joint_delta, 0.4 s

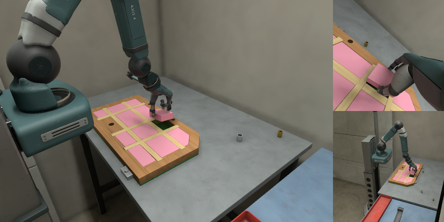R joints 2 32 140 -22 6, 450 3 80, -11 7 -99, 98 -13 -12, 36, tips 15 12 124, 15 82 125, 7 44 66. Torso joints 745. Base. Camera -65 -625 524, 58 66 -48, 74 -67 -5

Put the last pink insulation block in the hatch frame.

R501525491488500486t501505499i501495499m500500500
